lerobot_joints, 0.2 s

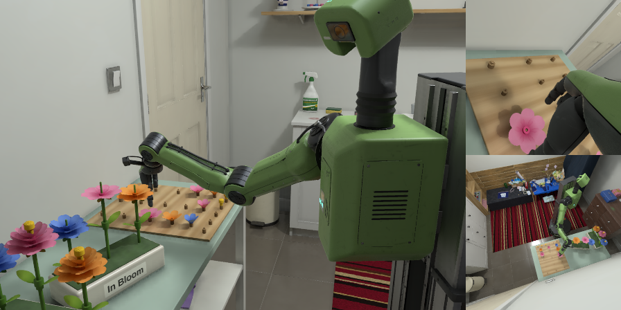R joints 42 37 69 -93 51, 593 -541 102, 0 2 -100, 32 -95 -2, 57, tips 15 -2 124, 15 97 125, 7 44 74, -10 40 66. Torso joints 595. Base. Camera 309 716 643, 1 -95 -30, -100 0 -1
{"j1.pos": 42.3, "j2.pos": 37.0, "j3.pos": 69.4, "j4.pos": -92.6, "j5.pos": 50.6, "grip.pos": 60, "thumb_x.pos": 14.6, "thumb_y.pos": -2.1, "thumb_z.pos": 124.0, "index_x.pos": 14.8, "index_y.pos": 96.7, "index_z.pos": 125.0, "middle_x.pos": 6.6, "middle_y.pos": 43.5, "middle_z.pos": 74.1, "ring_x.pos": -10.0, "ring_y.pos": 40.1, "ring_z.pos": 65.8, "t1.pos": 595.4, "forward.pos": 0.0, "left.pos": 0.0, "turn_left.pos": 0.0}

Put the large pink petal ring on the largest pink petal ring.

{"j1.pos": 40.0, "j2.pos": 38.1, "j3.pos": 70.1, "j4.pos": -91.6, "j5.pos": 52.7, "grip.pos": 59, "thumb_x.pos": 14.6, "thumb_y.pos": -2.3, "thumb_z.pos": 124.0, "index_x.pos": 14.9, "index_y.pos": 96.5, "index_z.pos": 124.9, "middle_x.pos": 6.6, "middle_y.pos": 43.5, "middle_z.pos": 74.2, "ring_x.pos": -10.0, "ring_y.pos": 40.1, "ring_z.pos": 65.9, "t1.pos": 595.4, "forward.pos": 0.0, "left.pos": 0.0, "turn_left.pos": 0.0}
